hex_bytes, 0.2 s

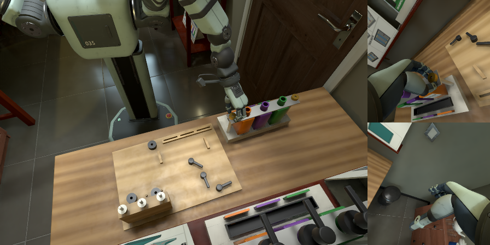R -627 296 293, 1 100 -1, -22 -1 -98, 81, tips 13 -10 103, 18 89 104, 3 90 105, -11 90 102. L 149 604 419, 0 100 1, -58 -1 81, 20, tips 13 -29 103, 20 -64 106, 5 -60 105, -8 -34 49. Base. Camera 1536, -3 84 54, 100 3 0

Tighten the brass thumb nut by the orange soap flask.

8038068038008008000008008008008008008008008008008008008008017FC8067EF804D25F0C8017DC7FD8008008007FC8097F1800800800800800800
